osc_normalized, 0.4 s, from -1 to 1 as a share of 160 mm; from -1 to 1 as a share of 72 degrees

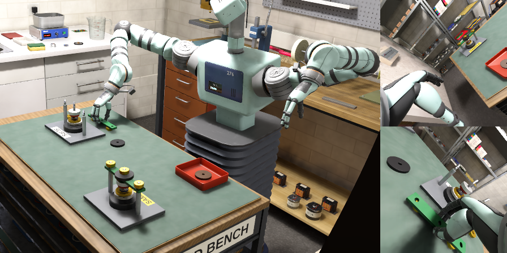R 444 -330 37, 1 0 -100, 99 -11 1, 20, tips 13 23 104, 20 55 105, 6 56 105. L 397 459 282, 0 0 -100, -100 0 0, 81, tips 13 10 103, 18 -89 104, 3 -90 105. Camera 1547 996 767, -72 -57 -40, -64 76 7

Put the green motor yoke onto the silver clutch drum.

[0.004, 0.000, 0.314, 0.000, 0.000, 0.000, 0.88, 0.000, 0.000, 0.000, 0.000, 0.000, 0.000, 0.000, 0.000, 0.000, 0.000, 0.000, 0.000, 0.000, 0.000, 0.000, -1.00, 0.000, 0.000, 0.000, 0.000, 0.000, 0.000, 0.000, 0.000, 0.000]
